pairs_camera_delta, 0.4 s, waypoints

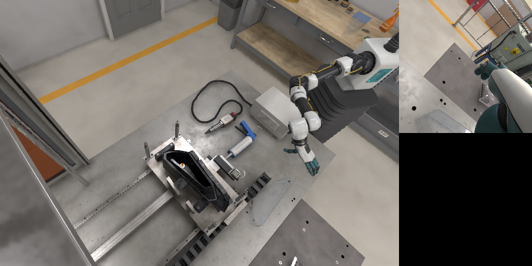R 500 145 1087, -13 61 78, 73 59 -34, 96, tips 15 -36 106, 21 129 107, 4 131 108, -13 131 105, -30 123 86. Base. Camera 1182, 11 -50 -86

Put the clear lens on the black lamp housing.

position x=-2 y=+10 z=+16 rotation rx=+0.2 ry=+0.4 rz=+0.7 thumb thumb_x=-1 thumb_y=+0 thumb_z=+0 index index_x=+0 index_y=+0 index_z=+0 middle middle_x=+0 middle_y=+0 middle_z=+0 ring ring_x=+0 ring_y=+0 ring_z=-1 little little_x=+0 little_y=+2 little_z=-3 | base forward=+0 left=+0 turn_left=+0.0
